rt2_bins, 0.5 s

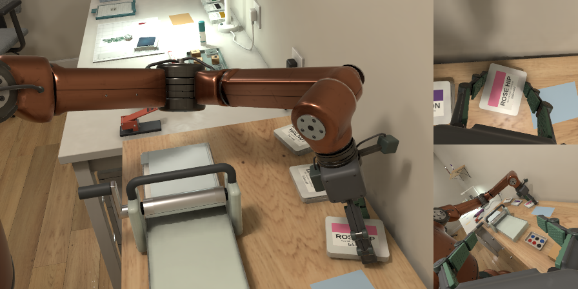R 512 48 298, -20 92 -33, 97 15 -19, 138. L 614 558 26, 31 14 -94, 44 -90 1, 89. Camera 744 -18 627, -50 64 -58, 82 57 -7

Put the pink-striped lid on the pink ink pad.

0 128 128 128 128 128 128 0 129 128 132 127 128 128 110
